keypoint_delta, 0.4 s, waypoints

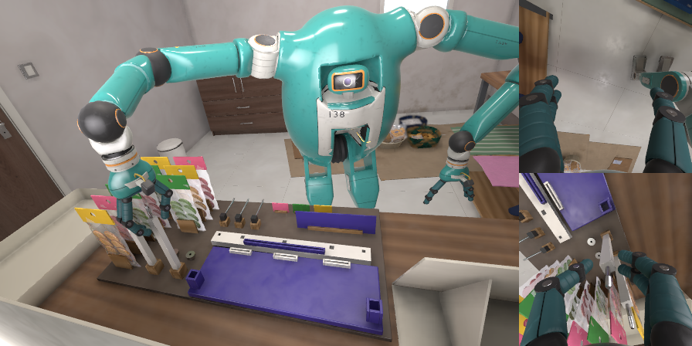R -300 347 439, 0 100 1, -63 1 -78, 35, tips 0 -27 145, 12 26 147, -12 26 147. L 590 709 785, 0 100 0, -100 0 2, 126, tips 0 75 145, 12 -74 147, -12 -74 147. Base. Camera 1298, -9 52 85, 98 18 0

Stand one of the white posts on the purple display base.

R500500500492500489509500510t500507500i500492500m500492500
